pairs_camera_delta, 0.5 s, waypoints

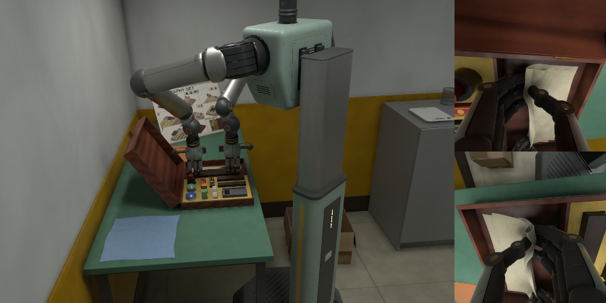R 24 79 1753, 3 83 55, 7 55 -83, 0, tips 0 -6 143, 23 13 144, 0 11 148, -23 2 145. L -143 92 1744, 4 84 55, -7 -54 84, 0, tips 0 5 144, 23 -13 144, 0 -12 148, -23 -7 144. Base. Camera 858, -4 -90 -42

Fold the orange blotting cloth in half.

R: position x=+0 y=+1 z=+0 rotation rx=-0.1 ry=+0.0 rz=+0.0 grip=+28 thumb thumb_x=+0 thumb_y=-17 thumb_z=+2 index index_x=+0 index_y=+9 index_z=+2 middle middle_x=+0 middle_y=+12 middle_z=-2 ring ring_x=+0 ring_y=+20 ring_z=+2 | L: position x=+0 y=-1 z=+0 grip=+29 thumb thumb_x=+0 thumb_y=+20 thumb_z=+1 index index_x=+0 index_y=-9 index_z=+2 middle middle_x=+0 middle_y=-11 middle_z=-1 ring ring_x=+0 ring_y=-15 ring_z=+2 | base forward=+1 left=-1 turn_left=+0.0
